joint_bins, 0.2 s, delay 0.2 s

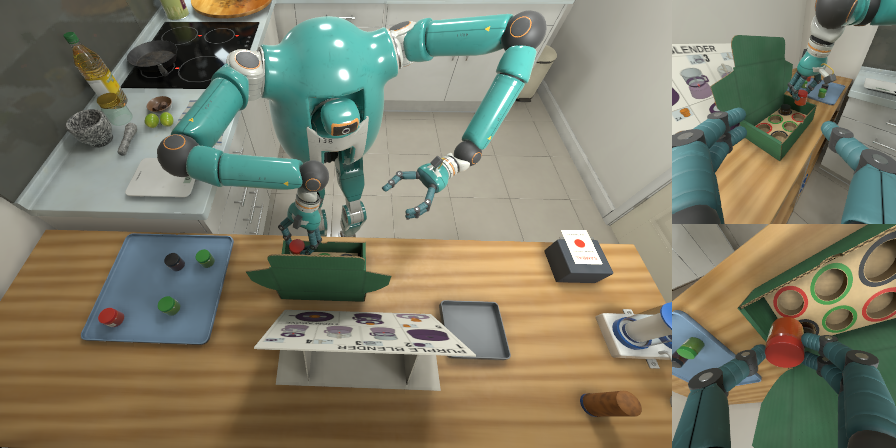R joints 87 55 -77 113 73 -98 26, 451 -198 135, 19 -31 -93, 65 75 -12, 35, tips 0 -26 145, 12 26 146, -12 25 146. L joints -63 147 40 113 70 43 109, 429 95 218, 30 -93 -21, -95 -30 1, 84, tips 0 51 145, 12 -50 146, -12 -50 147. Torso joints 479. Base. Camera 872 -180 882, -52 12 -85, 24 97 -1

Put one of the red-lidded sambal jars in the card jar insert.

128 128 128 128 128 128 128 41 128 128 128 128 128 128 128 128 128 128 128 128 128 128 128 128 169 128 128 128 128 128 128 128 128 128 128 128 128 128
